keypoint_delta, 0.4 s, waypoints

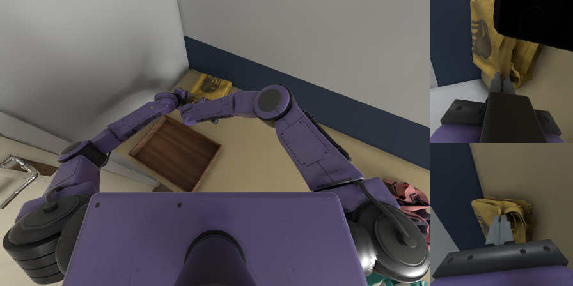R -18 612 496, 38 58 72, -27 81 -51, 4. L -134 613 555, 39 59 71, -27 81 -52, 8. Base. Head 0 66. Camera 1481, 0 91 41, 100 0 0

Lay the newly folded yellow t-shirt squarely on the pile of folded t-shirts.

R496499493501497502499505498 L496499493499504498502497502 B500500500
